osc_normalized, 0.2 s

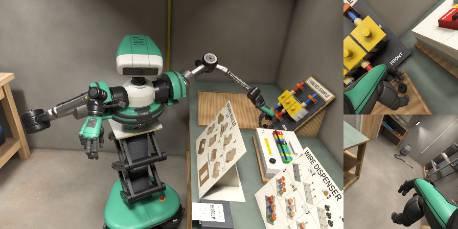R 406 -294 207, 0 1 -100, 83 -56 0, 55, tips 15 12 124, 24 82 125, 6 82 125, -10 40 66, -21 39 60. L 325 718 24, 1 0 -100, -61 -79 0, 43, tips 15 -18 124, 24 -76 125, 6 -76 125, -10 -40 66, -21 -40 59. Base. Camera 1240 -401 826, -77 40 -49, 44 90 3

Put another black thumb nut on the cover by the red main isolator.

[0.000, 0.000, 0.000, 0.000, 0.000, 0.000, -0.15, 0.000, 0.000, 0.000, 0.000, 0.000, 0.000, 0.000, 0.000, 0.000, 0.000, 0.000, 0.000, 0.000, 0.000, 0.000, 0.000, 0.000, 0.000, 0.000, 0.000, 0.000, 0.36, 0.001, -0.052, -0.002, 0.000, 0.052, -0.002, 0.000, 0.053, 0.000, 0.000, 0.000, 0.000, 0.000, 0.000, 0.000, 0.000, 0.000, 0.000]
